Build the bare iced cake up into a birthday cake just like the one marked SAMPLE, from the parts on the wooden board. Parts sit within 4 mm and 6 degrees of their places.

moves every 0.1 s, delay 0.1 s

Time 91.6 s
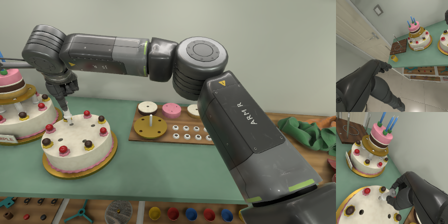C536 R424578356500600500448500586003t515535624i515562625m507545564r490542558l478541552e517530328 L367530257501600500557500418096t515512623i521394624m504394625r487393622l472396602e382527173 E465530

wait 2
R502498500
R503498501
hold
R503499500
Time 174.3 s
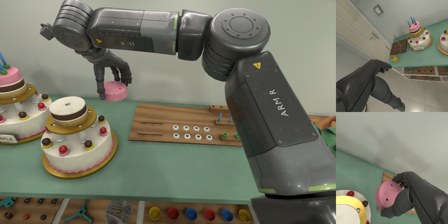C537 R454563364500600500536500593081t515500625i521595626m504596625r487591621l473593608e523517324 L366530257501600500557500418096t515512623i521394624m504394625r487393622l472396602e382527173 E465530

R451473461500515500500
R453482463500512500500
R463497471500507500500e451517474
R480512483500503500500e474522493
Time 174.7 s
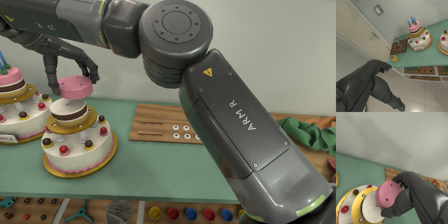C536 R435557350501600500551499586081t515500625i521595626m504596625r487591621l473593608e499519311 L367530257501600500557500418096t515512623i521394624m504394625r487393622l472396602e383527173 E465530

R495517495e493518505
hold
R502501500500500501500
hold
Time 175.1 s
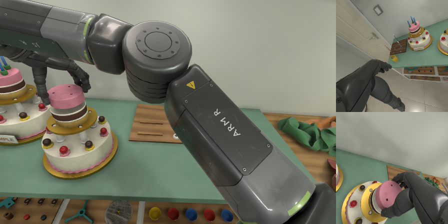C536 R433562348500600500552500585081t515500625i521595626m504596625r487591621l473593608e497523312 L367530257500600500557500418096t515512623i521394624m504394625r487393622l472396602e382527173 E465530

hold
hold
hold
hold
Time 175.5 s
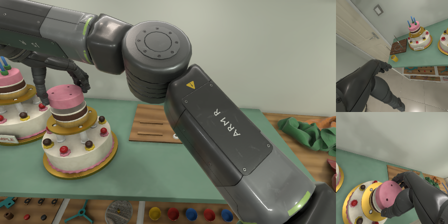C536 R433562348500600500552500585081t515500625i521595626m504596625r487591621l473593608e497523312 L367530257501600500557500418096t515512623i521394624m504394625r487393622l472396602e382527173 E465530

hold
R502499500
R503499501
hold
hold
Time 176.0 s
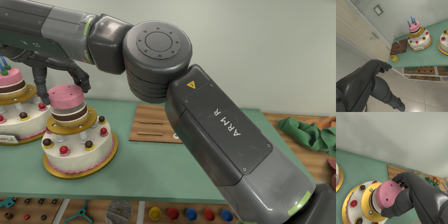C536 R433562349500600500552500585081t515500625i521595626m504596625r487591621l473593608e498523313 L367530257501600500557500418096t515512623i521394624m504394625r487393622l472396602e382527173 E465530

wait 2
R502499499
R501500498
R501502499
R501504499
R501504500
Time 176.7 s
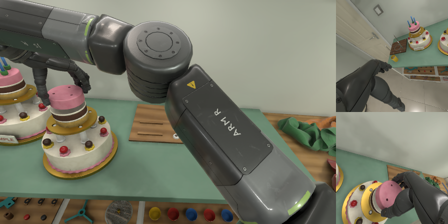C536 R433563348500600500552500585081t515500625i521595626m504596625r487591621l473593608e498524313 L367530257501600500557500418096t515512623i521394624m504394625r487393622l472396602e382527173 E465530

R502504499
R502504499
R502504500
hold
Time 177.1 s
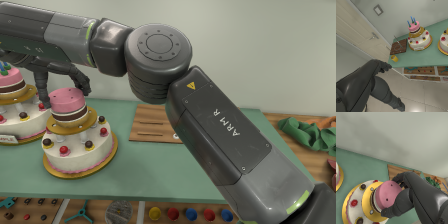C536 R433565348500600500552500586081t515500625i521595626m504596625r487591621l473593608e498525314 L367530257501600500557500418096t515512623i521394624m504394625r487393622l472396602e382527173 E465530

Rt500512501i499492501m500496501r501498500
Rt500505500i500497500m500498500r500499500
R502499500t500499500i500501500m500501500r500501500
Rl500501500
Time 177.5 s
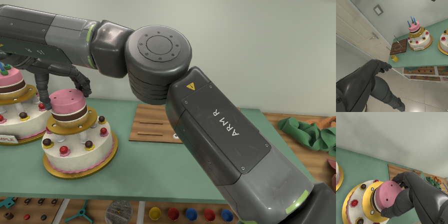C536 R433565348500600500552500585082t515499625i521595625m504596625r487591621l473593608e498525314 L367530257501600500557500418096t515512623i521394624m504394625r487393622l472396602e382527173 E465530

Rt500499501i500502501m500502500r500502500l500502499
Rt500499501i500502501m500503500r500503500l500503499
R502499499t500497500i500504500m500505500r500505500l500505498
Rt500492498i500507498m500508500r500513500l500509496
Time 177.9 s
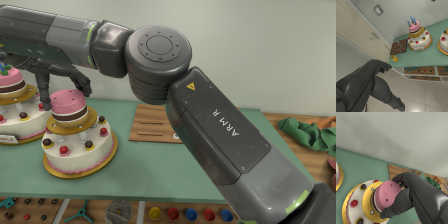C536 R433565349500600500552500585090t515495625i521599626m504599625r487594622l472596606e498525314 L367530257501600500557500418096t515512623i521394624m504394625r487393622l472396602e382527173 E465530

Rt500491497i500507498l500508495
Rt500494498
Rt500499500i500502499r500502500l499503498
R502487500
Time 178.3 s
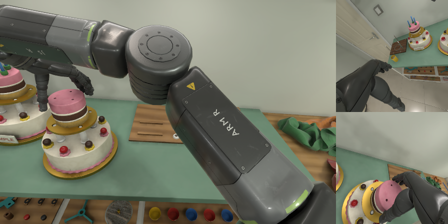C536 R433566348500600500552500585096t515487623i521607624m504606625r487606622l473602603e498525314 L367530257501600500557500418096t515512623i521394624m504394625r487393622l472396602e382527173 E465530

R502471500
R501462499500500500500
R501463498
R502474499
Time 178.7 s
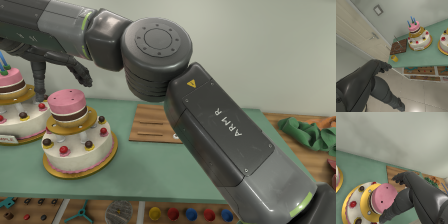C536 R433555348500600500552500585096t515488623i521606624m504606625r487607622l473601604e496520309 L367530257501600500557500418096t515512623i521394624m504394625r487393622l472396602e382527173 E465530

hold
hold
hold
hold
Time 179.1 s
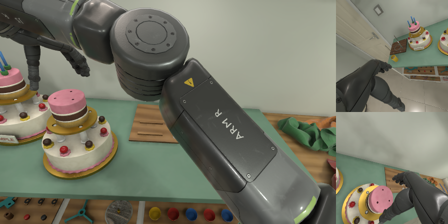C536 R433550349500600500552500585096t515488623i521606624m504606625r487607622l473601604e495519308 L367530257501600500557500418096t515512623i521394624m504394625r487393622l472396602e382527173 E465530

hold
Ri499500500m500489500r500496501
Ri497500500m500461491r500476499l500491504
Ri495499500m502443468r501442480l504460502
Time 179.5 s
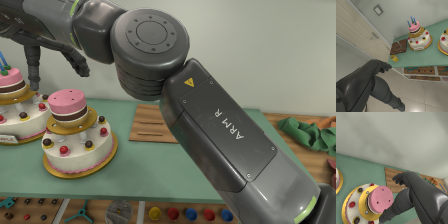C536 R433550349500600500552500585095t515488623i520606624m503589624r487598623l473598605e495519308 L367530257501600500557500418096t515512623i521394624m504394625r487393622l472396602e382527173 E465530

Ri495499500m503455453r502442455l507441478
Rm503479462r503465451l505453453
Ri499500500l503483457
Rm500499494l500500481
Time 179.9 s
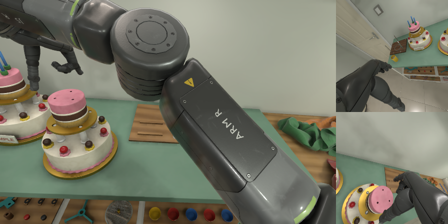C536 R433550349500600500552500585072t515488623i515606624m507544576r490540572l479538566e495519308 L367530257501600500557500418096t515512623i521394624m504394625r487393622l472396602e382527173 E465530

Rl501500496
R502495500t500503501i500496501r500501496l500500497
R505485500t500509502i500491502
R511480501500499500500t500511501i500488501
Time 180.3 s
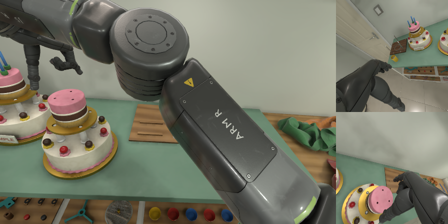C536 R433548349500600500552500585066t515492624i515601625m506543574r490540567l479539560e495519307 L367530257501600500557500418096t515512623i521394624m504394625r487393622l472396602e382527173 E465530

R524491503500498500500t500512500i500486500
R536506505500498500500t500510500i500489500e544483524
R545516507500498500500t500511500i500488500e553480524
R554521508500498500500t500512500i500487500e560484524
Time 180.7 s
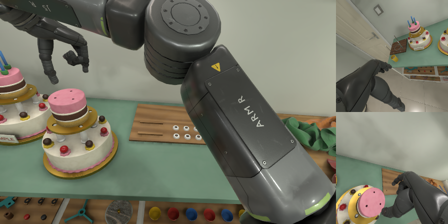C536 R445549350501600501550499587043t515506625i515584625m506543574r490540566l478539560e510512314 L367530257501600500557500418096t515512623i521394624m504394625r487393622l472396602e382527173 E465530

R561525508499497500500t500510500i500488500e566487522
R566528508499496500500t500510500i500489500e569494520
R567528509499495500500t500509500i500495500e568501517
R567528509499495500500t500509500i500496500
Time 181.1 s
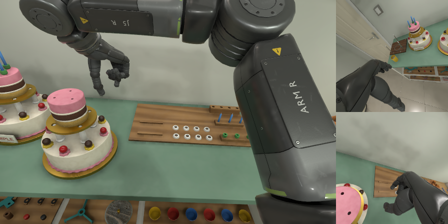C536 R470559354500600500545500589022t515519625i515570625m506543574r490540566l478539560e537509323 L367530257501600500557500418096t515512623i521394624m504394625r487393622l472396602e382527173 E465530

R567528510500495500500t500502499i500495499r500500499
R566528509500495499500t501507498i501489498m500500497r500500497l501501498
R566528509500495499500t500501500i500499500m500501500r501500500l501500500
R566527509500495500500t500507499i500496499m500500499r500500499l500500499
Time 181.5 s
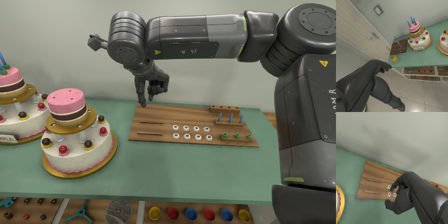C536 R496571358500600500539499592012t516526624i516563624m506543573r490540565l479539559e565516326 L366530257501600500557500418096t515512623i521394624m504394625r487393622l472396602e382527173 E465530

R566528510499495500500t499499501i499505501m500500502r500500501l500500501
R566527510500496500500
R565528509500496499500r500500501
R565528509500495499500t500499500
